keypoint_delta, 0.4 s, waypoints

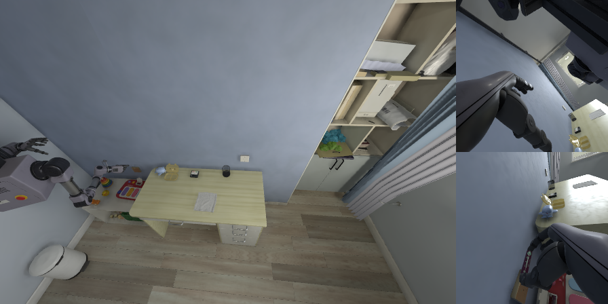R -1106 1200 1007, 3 64 77, 99 8 -10, 29, tips 15 15 124, 23 73 125, 5 45 63, -12 43 55, -28 41 51. L -1395 754 815, 83 54 9, -54 84 -4, 96, tips 15 12 123, 26 -104 125, 5 -107 125, -16 -107 122, -39 -101 104. Base. Camera 2035, -2 71 70, 100 3 0

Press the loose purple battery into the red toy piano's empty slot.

R500575500515501499485498502t503518497i499483496m500500500r500499500l500500500 L500575500t500500500i500498500r500499500l500498500 B500500500
